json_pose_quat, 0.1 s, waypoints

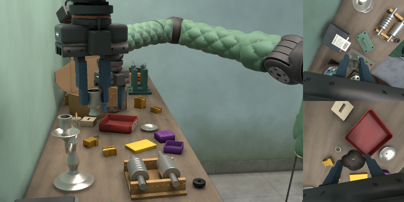R 591 -507 98, 0 0 -100, -97 -25 0, 59. L 838 -44 275, 0 0 -100, -100 4 0, 26. Base. Camera 1060 518 436, -50 -82 -27, -86 51 2
{"right": {"position": [0.591, -0.507, 0.098], "rotation": [0.001, -0.792, 0.610, 0.001], "gripper": 0.059}, "left": {"position": [0.838, -0.044, 0.275], "rotation": [0.002, 0.692, -0.721, 0.000], "gripper": 0.026}, "base": [0.000, 0.000, 0.000]}

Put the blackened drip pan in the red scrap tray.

{"right": {"position": [0.573, -0.526, 0.086], "rotation": [-0.001, -0.788, 0.616, 0.000], "gripper": 0.054}, "left": {"position": [0.837, -0.044, 0.275], "rotation": [0.002, 0.696, -0.718, 0.000], "gripper": 0.023}}
